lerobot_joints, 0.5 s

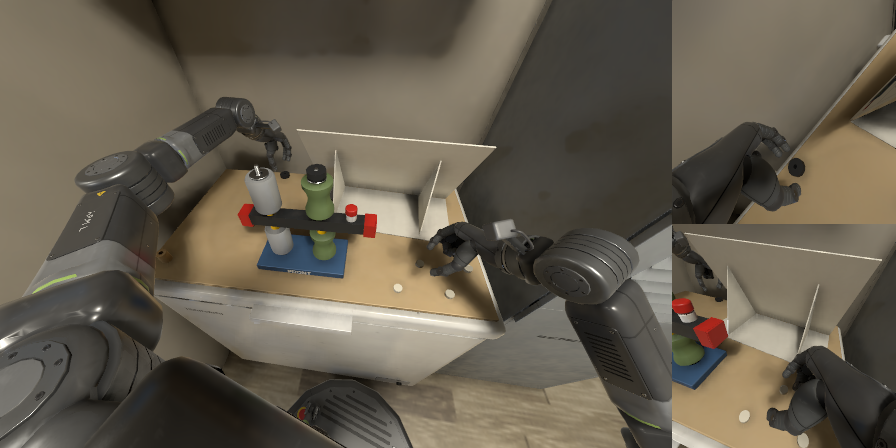R joints 43 30 -34 126 51 -84 55, 421 -40 958, -13 48 -87, 97 26 0, 32, tips 16 15 124, 15 79 125, 6 43 74, -10 40 66, -22 39 59. L joints 88 54 -80 54 87 -56 -4, 639 486 942, -1 0 -100, -100 4 1, 48, tips 16 -16 124, 24 -78 125, 6 -78 125, -10 -40 66, -22 -39 59. Torso joints 268. Base. Head 23 44. Camera 98 35 1358, 62 29 -74, 40 -92 -2
{"right_j1.pos": 42.5, "right_j2.pos": 30.5, "right_j3.pos": -33.7, "right_j4.pos": 125.8, "right_j5.pos": 51.2, "right_j6.pos": -84.3, "right_j7.pos": 54.9, "right_grip.pos": 33, "right_thumb_x.pos": 15.6, "right_thumb_y.pos": 14.8, "right_thumb_z.pos": 124.2, "right_index_x.pos": 14.7, "right_index_y.pos": 79.1, "right_index_z.pos": 124.9, "right_middle_x.pos": 6.4, "right_middle_y.pos": 43.5, "right_middle_z.pos": 73.8, "right_ring_x.pos": -9.7, "right_ring_y.pos": 39.9, "right_ring_z.pos": 66.0, "right_little_x.pos": -21.7, "right_little_y.pos": 39.4, "right_little_z.pos": 59.5, "left_j1.pos": 87.8, "left_j2.pos": 54.5, "left_j3.pos": -80.2, "left_j4.pos": 53.8, "left_j5.pos": 86.7, "left_j6.pos": -55.6, "left_j7.pos": -3.8, "left_grip.pos": 50, "left_thumb_x.pos": 15.5, "left_thumb_y.pos": -15.6, "left_thumb_z.pos": 124.2, "left_index_x.pos": 24.2, "left_index_y.pos": -78.4, "left_index_z.pos": 125.4, "left_middle_x.pos": 6.3, "left_middle_y.pos": -78.2, "left_middle_z.pos": 125.2, "left_ring_x.pos": -9.9, "left_ring_y.pos": -40.2, "left_ring_z.pos": 65.9, "left_little_x.pos": -21.5, "left_little_y.pos": -39.1, "left_little_z.pos": 59.4, "t1.pos": 268.4, "forward.pos": 0.0, "left.pos": 0.0, "turn_left.pos": 0.0, "pan.pos": 23.5, "tilt.pos": 44.0}

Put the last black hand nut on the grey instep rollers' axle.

{"right_j1.pos": 42.5, "right_j2.pos": 30.5, "right_j3.pos": -33.7, "right_j4.pos": 126.0, "right_j5.pos": 51.2, "right_j6.pos": -84.4, "right_j7.pos": 55.0, "right_grip.pos": 33, "right_thumb_x.pos": 16.1, "right_thumb_y.pos": 14.6, "right_thumb_z.pos": 124.7, "right_index_x.pos": 14.7, "right_index_y.pos": 79.2, "right_index_z.pos": 124.9, "right_middle_x.pos": 6.4, "right_middle_y.pos": 43.5, "right_middle_z.pos": 73.9, "right_ring_x.pos": -9.7, "right_ring_y.pos": 39.9, "right_ring_z.pos": 66.0, "right_little_x.pos": -21.6, "right_little_y.pos": 39.4, "right_little_z.pos": 59.6, "left_j1.pos": 84.8, "left_j2.pos": 48.3, "left_j3.pos": -80.1, "left_j4.pos": 42.6, "left_j5.pos": 84.9, "left_j6.pos": -50.9, "left_j7.pos": -2.0, "left_grip.pos": 50, "left_thumb_x.pos": 15.4, "left_thumb_y.pos": -15.7, "left_thumb_z.pos": 124.2, "left_index_x.pos": 24.3, "left_index_y.pos": -78.3, "left_index_z.pos": 125.4, "left_middle_x.pos": 6.3, "left_middle_y.pos": -78.1, "left_middle_z.pos": 125.2, "left_ring_x.pos": -9.9, "left_ring_y.pos": -40.1, "left_ring_z.pos": 65.9, "left_little_x.pos": -21.4, "left_little_y.pos": -38.7, "left_little_z.pos": 58.9, "t1.pos": 268.5, "forward.pos": -0.1, "left.pos": -0.1, "turn_left.pos": 0.0, "pan.pos": 23.4, "tilt.pos": 44.0}
